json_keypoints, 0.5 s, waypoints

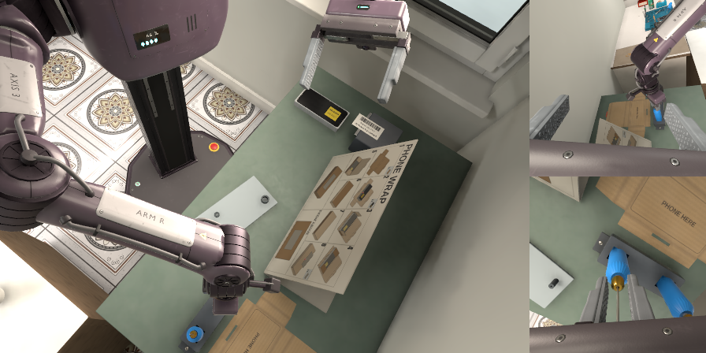R 560 -119 144, 0 0 -100, 85 -52 0, 21. L 441 142 566, 58 -70 -42, -81 -43 -41, 110. Base. Camera 635 -167 974, -29 30 -91, 53 84 10
{"right": {"points": [560.1, -118.7, 263.5, 542.4, -108.2, 143.5, 577.7, -130.0, 143.5]}, "left": {"points": [370.9, 225.4, 616.9, 388.5, 114.1, 539.9, 493.3, 169.8, 593.0]}, "base": [0.0, 0.0, 0.000]}

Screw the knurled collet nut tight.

{"right": {"points": [560.7, -118.8, 263.9, 546.6, -120.9, 143.9, 575.0, -117.7, 143.9]}, "left": {"points": [370.8, 225.3, 617.2, 388.5, 114.1, 540.0, 493.2, 169.8, 593.3]}, "base": [0.1, 0.0, 0.000]}
